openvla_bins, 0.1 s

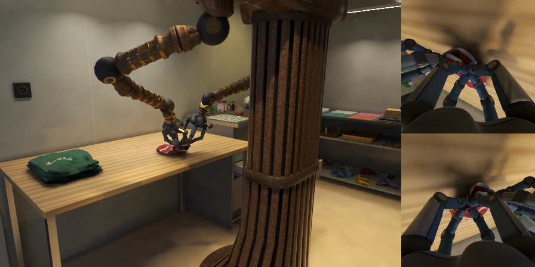R -73 44 1750, -42 90 13, -91 -41 -9, 8, tips 0 -15 173, 13 -2 173, 0 12 172, -12 -3 171. L -139 59 1687, 14 72 68, 6 68 -73, 3, tips 0 13 175, 11 1 173, -3 -9 172, -10 2 172. Base. Camera 1319, 0 -98 -22

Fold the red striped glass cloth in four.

131 132 126 128 129 124 0 128 128 128 128 128 128 128 128 128 128 128 128 131 132 126 128 129 125 0 128 128 128 128 128 128 128 128 128 128 128 128 128 128 128
